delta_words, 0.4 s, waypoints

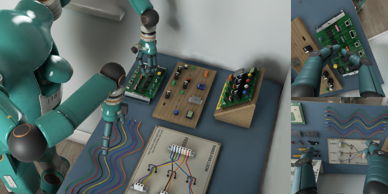R -49 1096 1016, 0 100 0, 24 0 97, 126, tips 0 -75 146, 12 74 147, -12 74 147. L 61 1278 1540, -3 98 -20, -64 14 76, 4, tips 0 12 145, 12 -6 145, -12 -11 147. Base. Camera 1357, 3 68 73, 100 -5 0

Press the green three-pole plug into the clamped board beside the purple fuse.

R down 1 L left 32 down 13 away 56 tipaway 0 close 4t500497499i500500500m500506498 B500500500
